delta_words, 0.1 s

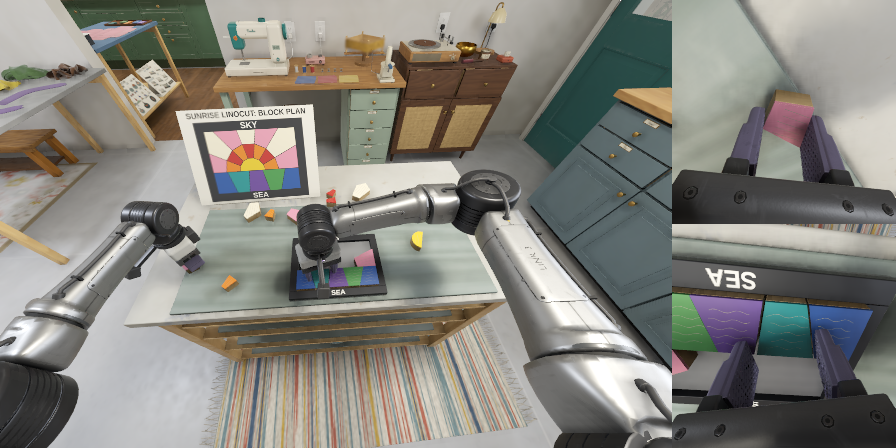R -41 525 278, 0 100 0, -94 0 -34, 55. L -396 538 313, 0 100 0, -76 0 64, 36. Base. Head -29 51. Camera 1317, 0 77 63, 100 0 0

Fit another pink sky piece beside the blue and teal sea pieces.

R right 0 open 9 L up 4 tipaway 0 close 6 B500500500
